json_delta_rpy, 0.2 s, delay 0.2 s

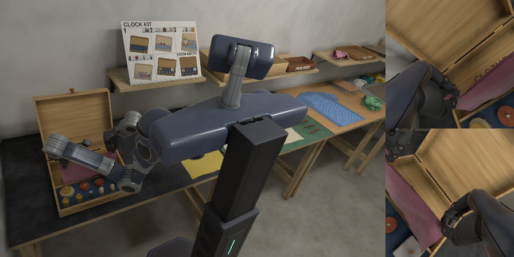R 421 249 161, 0 0 -100, 93 36 0, 0, tips 16 37 124, 24 52 125, 6 53 125, -10 43 56, -22 42 51. L 427 448 134, 1 -1 -100, -100 7 -1, 2, tips 14 -38 123, 25 -49 125, 6 -60 124, -10 -43 56, -22 -42 51. Base. Camera -476 520 996, 64 -50 -59, -52 -84 15

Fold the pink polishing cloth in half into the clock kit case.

{"left": {"grip": 0.00}}
